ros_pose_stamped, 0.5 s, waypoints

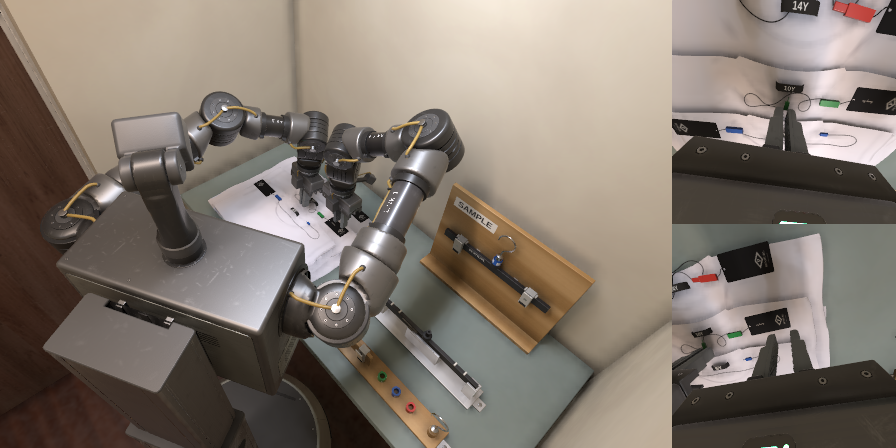R 496 -132 76, 0 0 -100, -51 -86 0, 19. L 560 5 39, -11 8 -99, -61 -79 0, 5. Base. Camera -264 -347 1005, 61 18 -77, 32 -95 3
right_pose: {position: {x: 0.4960, y: -0.1324, z: 0.0757}, orientation: {x: -0.964, y: 0.265, z: 0.001, w: 0.001}}
right_gripper: {position: 0.0188}
left_pose: {position: {x: 0.5601, y: 0.0047, z: 0.0394}, orientation: {x: -0.944, y: 0.323, z: 0.065, w: 0.021}}
left_gripper: {position: 0.0048}
base: {forward: 0.0000, left: 0.0000, turn_left: 0.000}

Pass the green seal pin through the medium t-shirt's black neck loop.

right_pose: {position: {x: 0.4962, y: -0.1321, z: 0.0763}, orientation: {x: -0.964, y: 0.265, z: 0.001, w: 0.001}}
left_pose: {position: {x: 0.5563, y: -0.0018, z: 0.0369}, orientation: {x: -0.962, y: 0.259, z: 0.085, w: 0.021}}
left_gripper: {position: 0.0000}
base: {forward: 0.0001, left: 0.0000, turn_left: 0.000}
